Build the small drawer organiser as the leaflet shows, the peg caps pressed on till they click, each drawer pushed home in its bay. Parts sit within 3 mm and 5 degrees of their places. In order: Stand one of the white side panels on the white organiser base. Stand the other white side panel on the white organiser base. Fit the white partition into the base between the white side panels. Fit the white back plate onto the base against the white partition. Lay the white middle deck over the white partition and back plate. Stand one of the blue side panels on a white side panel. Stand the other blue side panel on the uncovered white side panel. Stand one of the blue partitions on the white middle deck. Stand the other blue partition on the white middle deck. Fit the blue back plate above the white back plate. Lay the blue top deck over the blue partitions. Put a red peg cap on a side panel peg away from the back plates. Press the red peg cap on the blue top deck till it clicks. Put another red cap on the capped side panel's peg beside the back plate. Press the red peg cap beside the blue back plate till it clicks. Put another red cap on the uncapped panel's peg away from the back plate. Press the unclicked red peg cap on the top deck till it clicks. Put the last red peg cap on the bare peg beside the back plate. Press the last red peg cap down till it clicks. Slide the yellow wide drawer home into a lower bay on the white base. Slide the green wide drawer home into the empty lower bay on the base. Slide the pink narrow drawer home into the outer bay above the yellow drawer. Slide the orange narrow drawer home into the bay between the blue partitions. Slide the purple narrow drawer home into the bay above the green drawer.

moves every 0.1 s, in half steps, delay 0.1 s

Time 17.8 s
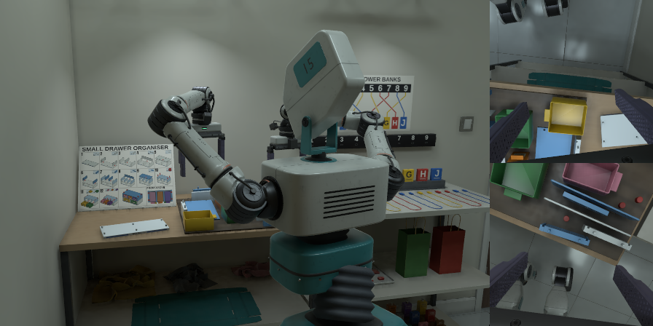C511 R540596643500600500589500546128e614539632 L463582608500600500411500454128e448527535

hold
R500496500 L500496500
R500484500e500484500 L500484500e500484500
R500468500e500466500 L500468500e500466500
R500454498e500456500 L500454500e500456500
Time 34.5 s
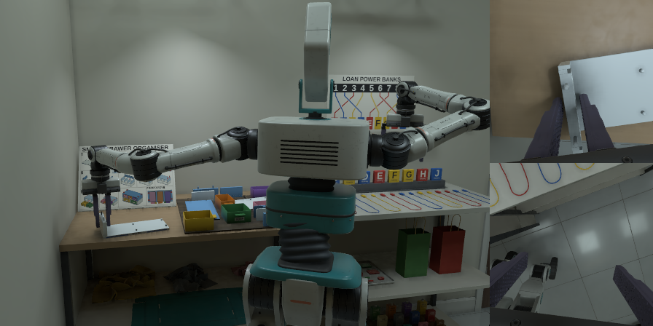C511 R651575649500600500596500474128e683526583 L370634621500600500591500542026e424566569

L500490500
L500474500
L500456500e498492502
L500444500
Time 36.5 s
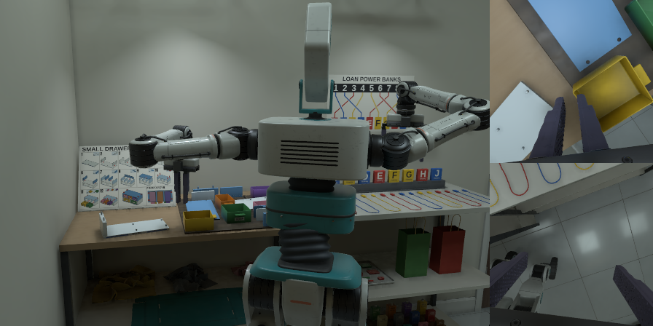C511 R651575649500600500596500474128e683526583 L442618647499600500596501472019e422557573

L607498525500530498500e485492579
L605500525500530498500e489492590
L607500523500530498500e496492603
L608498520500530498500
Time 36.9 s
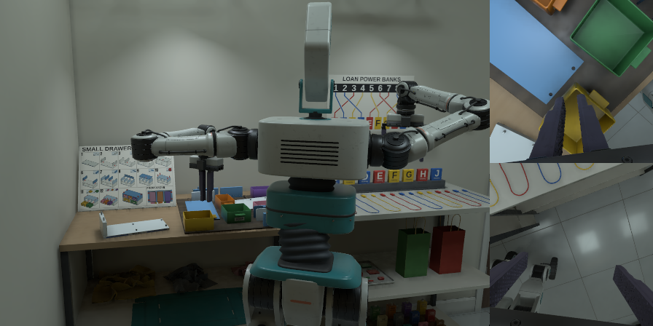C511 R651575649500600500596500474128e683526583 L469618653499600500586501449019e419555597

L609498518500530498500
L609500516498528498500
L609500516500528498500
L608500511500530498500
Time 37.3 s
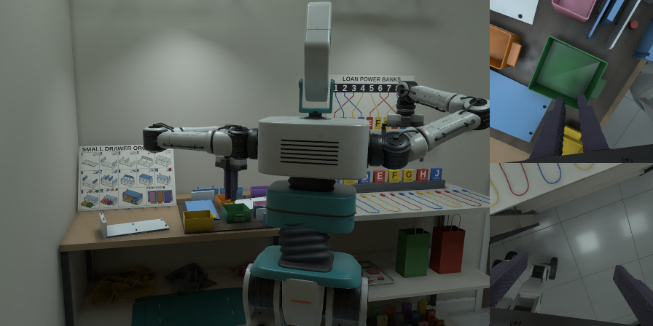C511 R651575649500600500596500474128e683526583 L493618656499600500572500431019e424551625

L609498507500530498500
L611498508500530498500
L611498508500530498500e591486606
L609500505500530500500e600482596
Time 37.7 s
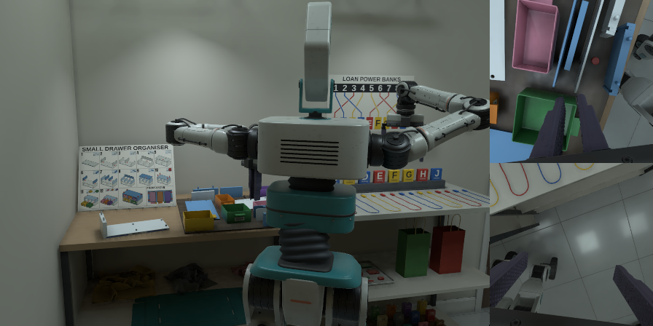C511 R651575649500600500596500474128e683526583 L517618657500600500555500416019e442549651

L609498505500528500500
L611498506500530498500
L609500505500530498500
L605502505500528498500
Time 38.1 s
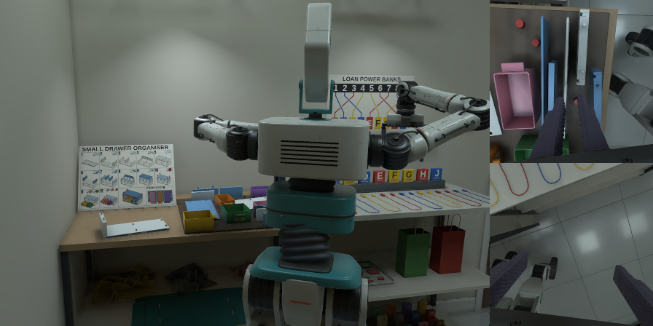C511 R651575649500600500596500474128e683526583 L541617658499600500535500406019e467547667

L587506505500524498500
L558516505500516498500
L528518502500508498500
L508510500
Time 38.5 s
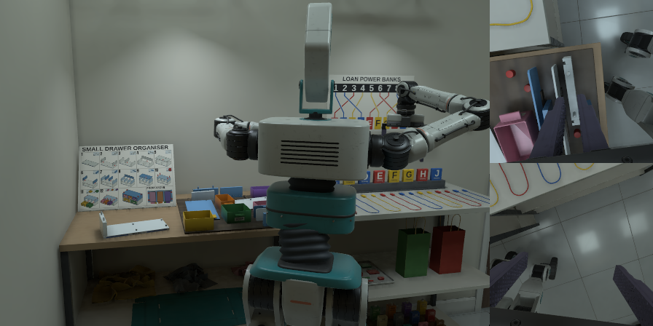C511 R651575649500600500596500474128e683526583 L554620659499600500523500403019e481549671

L502502500
hold
hold
L498516500500500498503
L498534498
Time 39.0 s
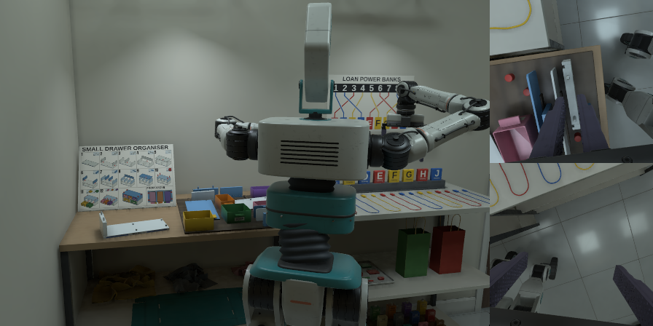C511 R651575649500600500596500474128e683526583 L555621659500600500523500403019e480550671

L498544500
L500546500e504514501
Re500498500 L500542500e504514501
L500534500500500500478
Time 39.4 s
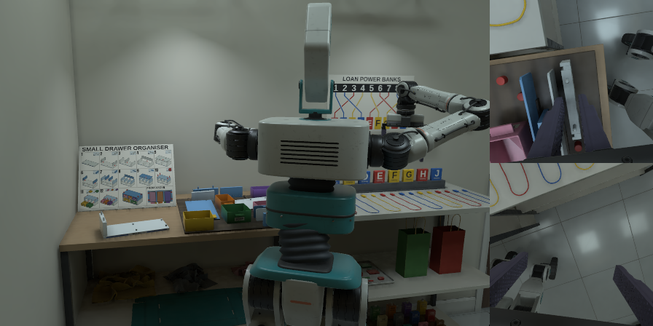C511 R651575649500600500596500474128e683526583 L554630659500600500523500403022e481554671

L500520500
hold
hold
L500498500
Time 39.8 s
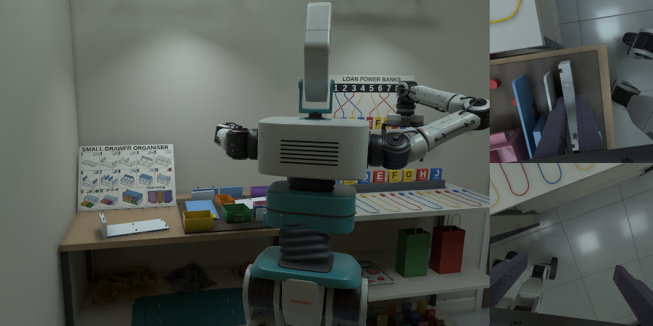C511 R651575649500600500596500474128e683526583 L554634659500600500523500403013e481555671

L500484500
L498466500
L484442500500494500500
L467428501500486500500
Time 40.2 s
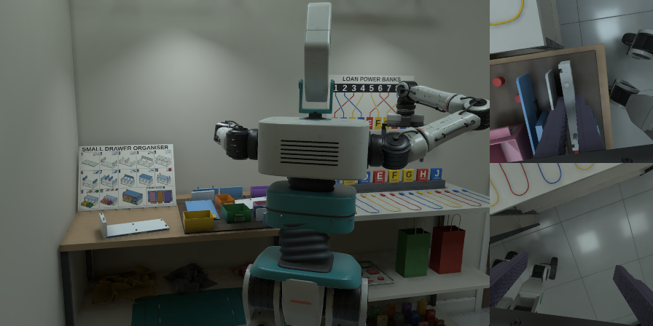C511 R651575649500600500596500474128e683526583 L553626659500600500524500403013e479552671

L439434499500478500500
L416450498500470502500
L402466499498464502500
L398480500498460502500
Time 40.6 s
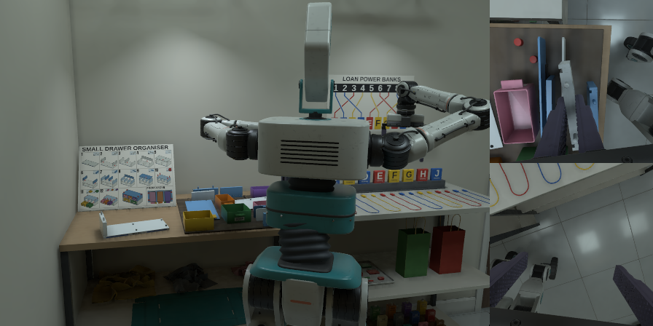C511 R651575649500600500596500474128e683526583 L537615659501600500544500410013e461547664

L396492500500460502500
L394496499500460502500e402502423
L394498499500460502500e405502412
L394500497500460502500
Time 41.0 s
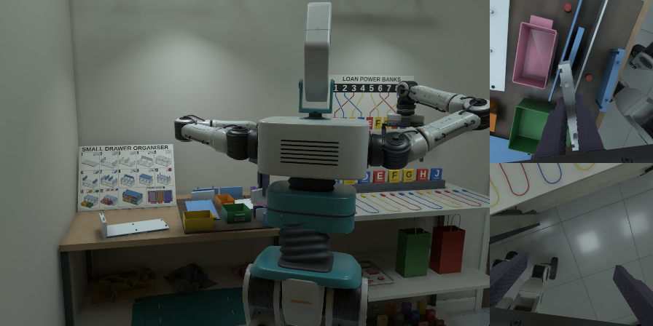C511 R651575649500600500596500474128e683526583 L513613659501600500570500428013e439547647

L395502493500460502500
L395502491500460502500
L395500491500460502500
L396500490500460502500
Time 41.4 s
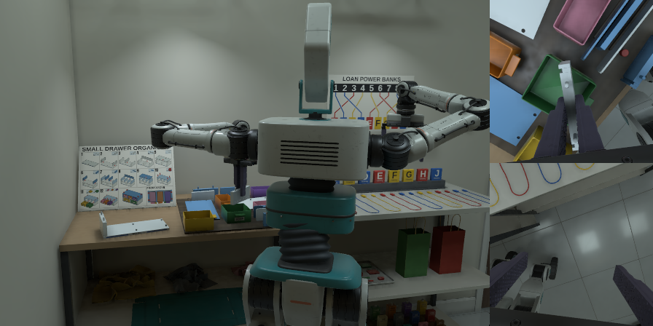C511 R651575649500600500596500474128e683526583 L491614658501600500588499452013e424552623

L396500488500460502500
L397500486500460500500
L395500483500460502500
L396502481500460502500e500516406
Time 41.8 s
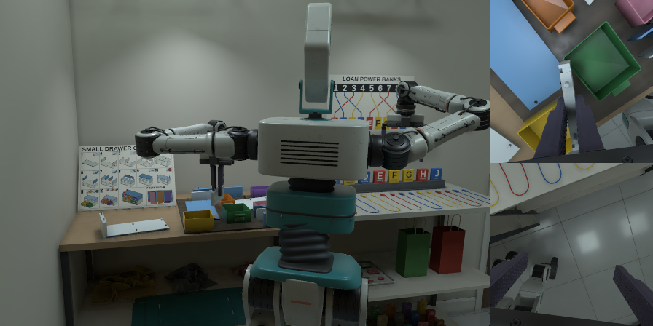C511 R651575649500600500596500474128e683526583 L468614654501600500598499481013e419555598

L398502480500462502500e504518409
L398502478500462502500e509514420
L400504478500462502500e512510435
L404510479500462502500
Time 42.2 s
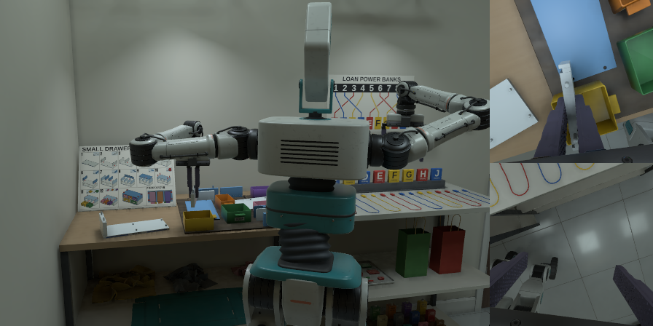C511 R651575649500600500596500474128e683526583 L445614650501600500599499511013e420558580

L408518480500464502500
L414526481500466502500
L424540483500472502500e509506469
L439552487500478500500e507510477
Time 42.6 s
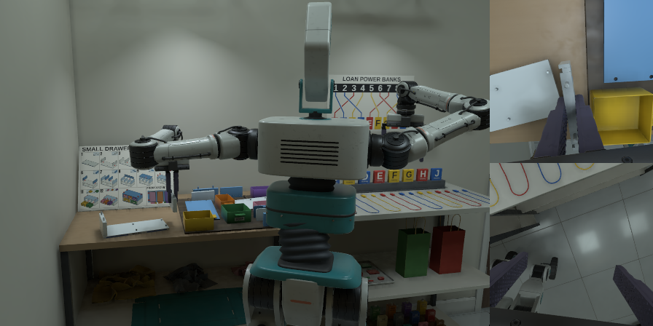C511 R651575649500600500596500473128e683526583 L427620646501600500594500535013e423559571

L465550492500486500500e505508487
L484538497502494502500e503502495
L496522499502498502500e503504497
Le500500498
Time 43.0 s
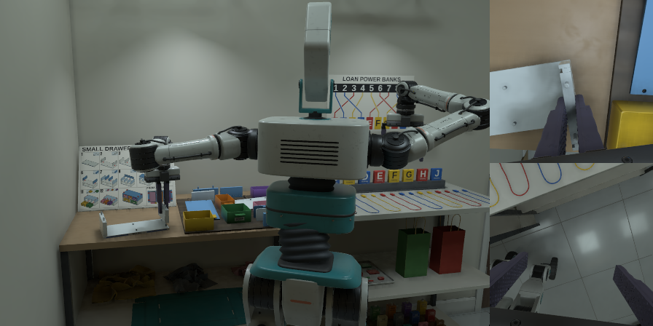C511 R651575649500600500596500474128e683525583 L421629645500600500591500542013e423560569

hold
hold
hold
hold
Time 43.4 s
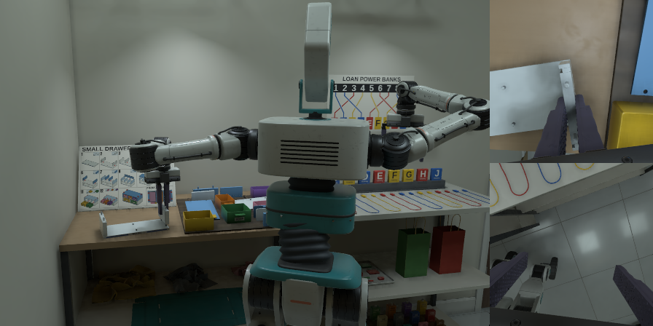C511 R651575649500600500596500474128e683526583 L422629645500600500591500542013e423559569

L500506500
L500512500
L500516500
L500516500
L500514500
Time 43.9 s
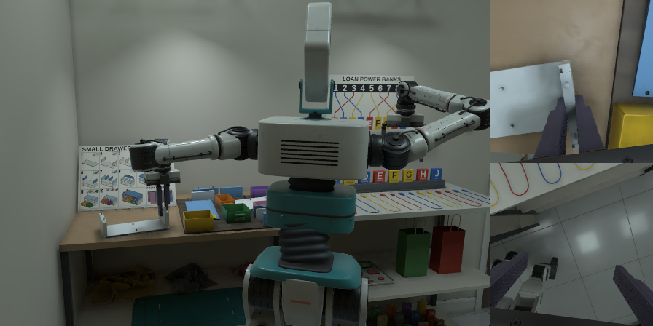C511 R651575649500600500596500474128e683526583 L422632645500600500591500542013e423559570

L500512500
hold
hold
hold
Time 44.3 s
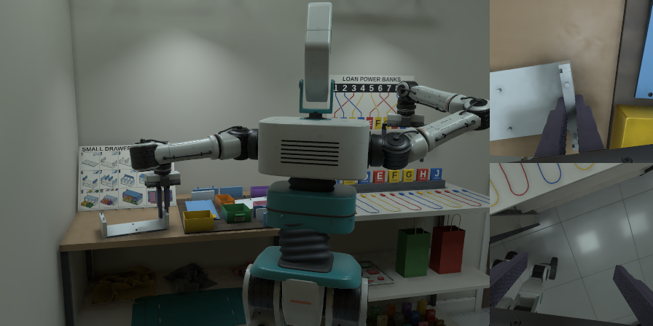C511 R651575649500600500596500474128e683526583 L422633645500600500591500542013e423559570

L500508500500500500513
hold
hold
L500502500500500500500
L500490500
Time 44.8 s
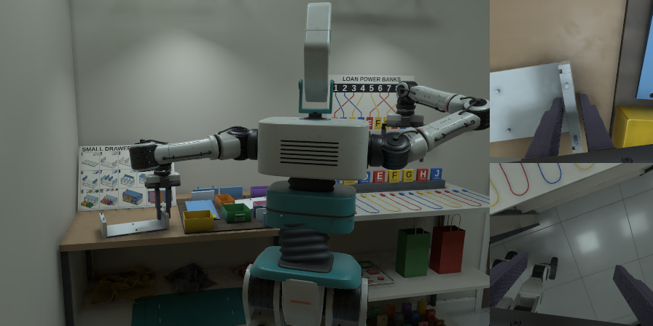C511 R651575649500600500596500474128e683526583 L422634645500600500591500542026e423559570

L500474500e500502498
L500460500e501502496
L500448500
L503448507500504500500
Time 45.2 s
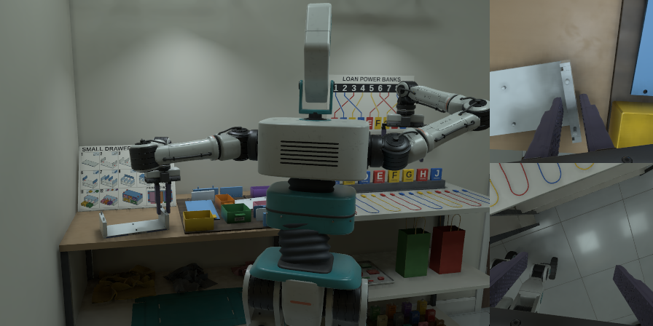C511 R651575649500600500596500474128e683526583 L421626645500600500591500542026e423559569

L510454521500512500500
L517470545498526500500e485498550
L527488571498542500500e481500580
L533500591500552500500
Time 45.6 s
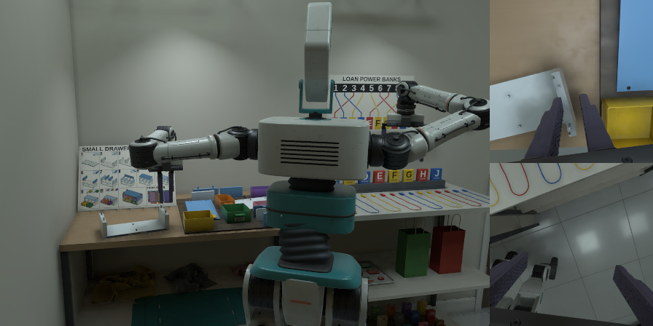C511 R651575649500600500596500474128e683525583 L425619654500600499597500523026e420558580

L536502596500558500500
L538502596500558500500
L538502598502558500500
L538502598502558500500
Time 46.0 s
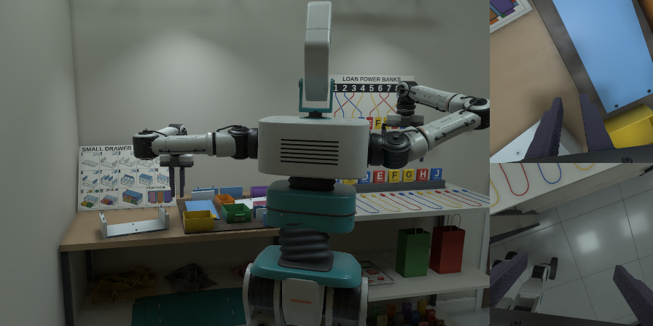C511 R651575649500600500596500474128e683525583 L434619675500600499598500480026e419554602

L538502596502558498500
L538502596502558498500
L536502598502558500500
L536502598502558500500
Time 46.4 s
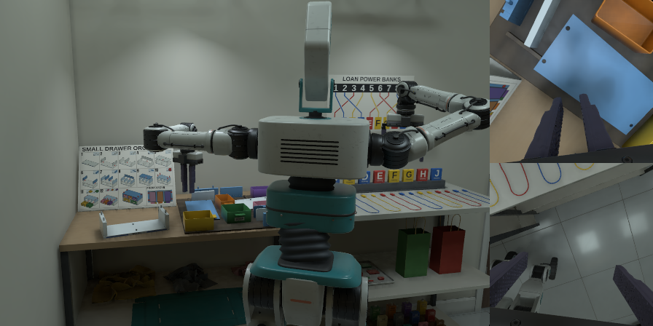C511 R651575649500600500596500474128e683525583 L442620697500600499580499440026e424551624

L538500596502558500500
L537502594502556500500
L534504589502552500500e558492580
L525508571502542500500
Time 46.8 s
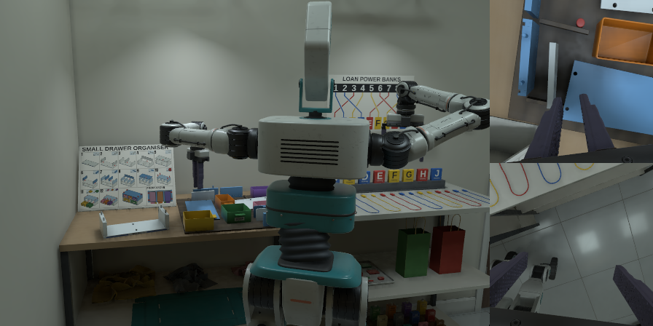C511 R651575649500600500596500474128e683525583 L449620715501600499552499415026e432551639

L515514544502526500500
L506518520502512500500
hold
hold
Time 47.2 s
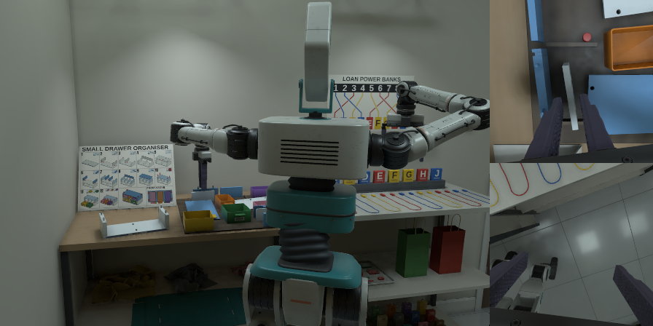C511 R651575649500600500596500474128e683526583 L452623723500600499536499407026e440551649

hold
hold
L500512500
L500524500
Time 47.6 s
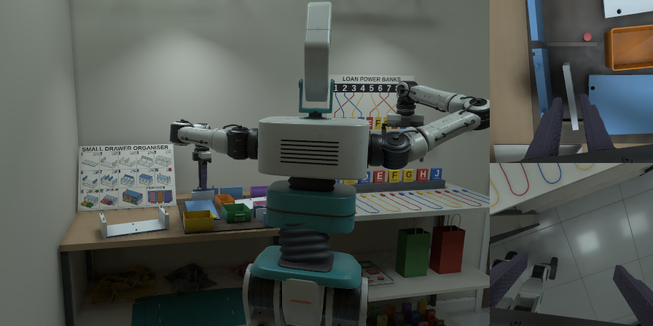C511 R651575649500600500596500474128e683526583 L452624723500600500537500407026e440551649

L500534502
L500538502
L500534500
L500526498502500500474
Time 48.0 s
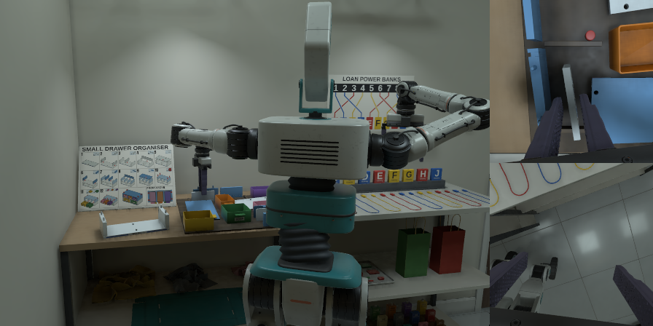C511 R651575649500600500596500474128e683526583 L452632723500600500537500407026e441553650

L500514500
L498506500500500500500
hold
hold
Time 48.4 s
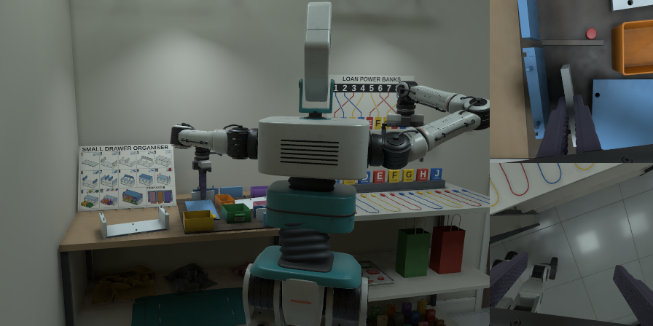C511 R651575649500600500596500474128e683526583 L452634723500600500537500407009e441554650

hold
L500498500
L500484500
L498466498
L490450490500494500500
L476446478500486500500
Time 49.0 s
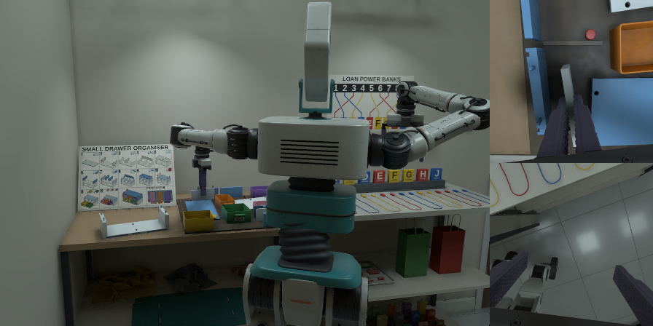C511 R651575649500600500596500474128e683526583 L452630723500600500537500407009e440553649

L454466457498474500500
L436490439498464500500
L426500428500458500500
L424502426500454500500
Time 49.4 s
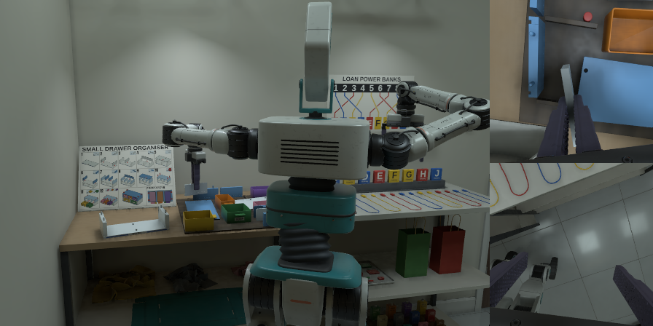C511 R651575649500600500596500474128e683526583 L441623712500600500556500417009e430551635

L426504425498454500500
L427504423498456500500
L430504419500456500500
L434504416500454500500
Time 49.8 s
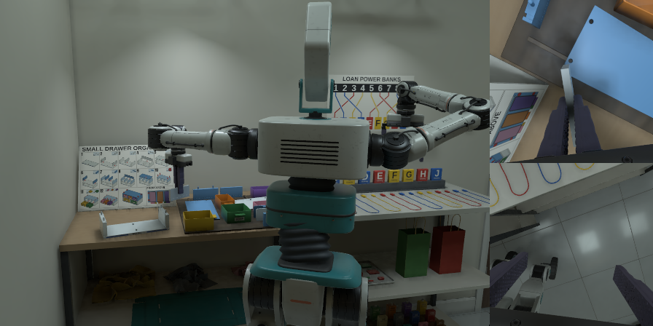C511 R651575649500600500596500474128e683526583 L424623696500600500581500442009e422552618

Re500502500 L441504413498454500500e481512418
L446504410498454500500e487516417
L451504407500454500500
L453504404500454500500
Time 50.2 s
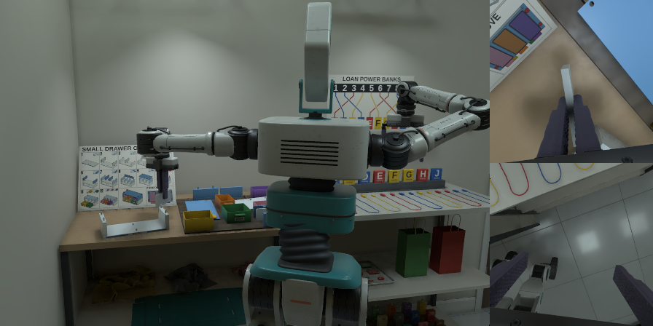C511 R651575649500600500596500474128e683526583 L411624677500600501596500473009e419555599

L460504401498454500500
L466504401498456500500e509508414
L471504399498456500500e515512413
L471504397498456500500e521512413
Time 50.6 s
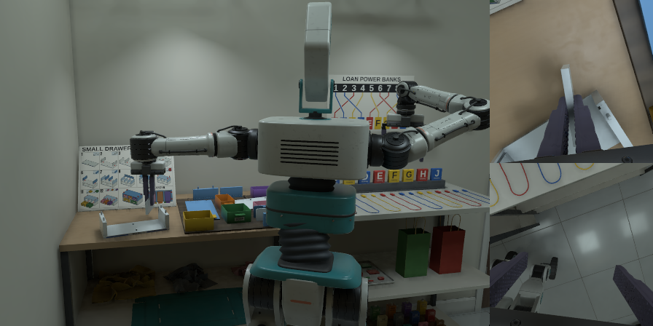C511 R651575649500600500596500474128e683526583 L403625655500600501600500508009e420556579

L472506402498458500500
L475508410500460500500
L483512437500472500500
L491518465498486500500
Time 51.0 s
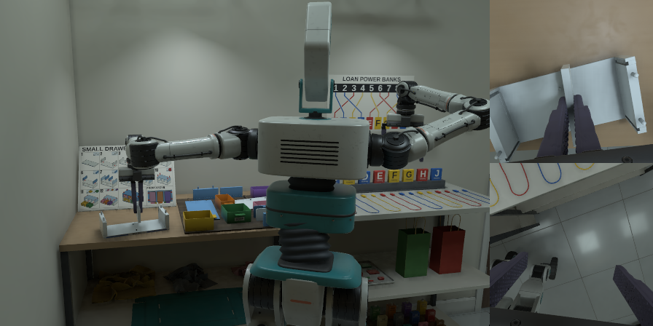C511 R651575649500600500596500474128e683526583 L397627635500600501592500538009e425557563

L497514487498494500500
L498506498e503510497
Le500508502
hold
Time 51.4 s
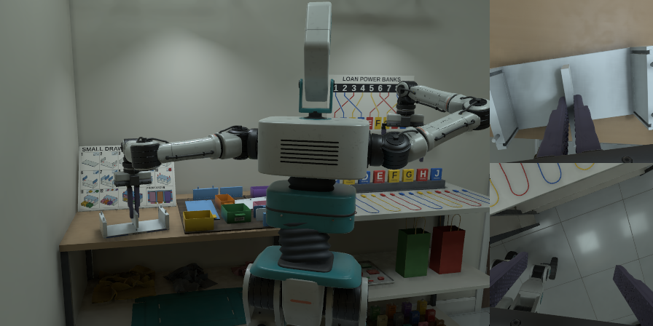C511 R651575649500600500596500474128e683525583 L396629632500600500591500542009e426558563

hold
hold
hold
L500506500
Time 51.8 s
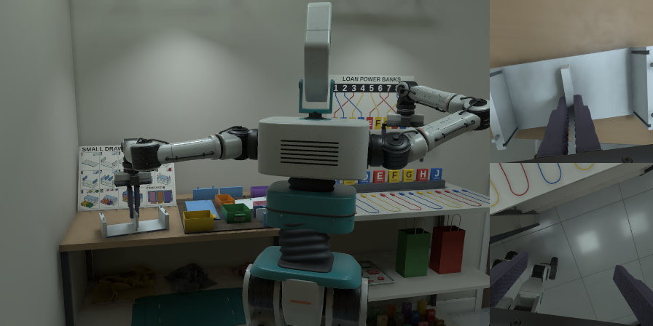C511 R651575649500600500596500474128e683526583 L396629632500600500591500542009e426558563

L500514500
L500516500
L500516500
L500514500
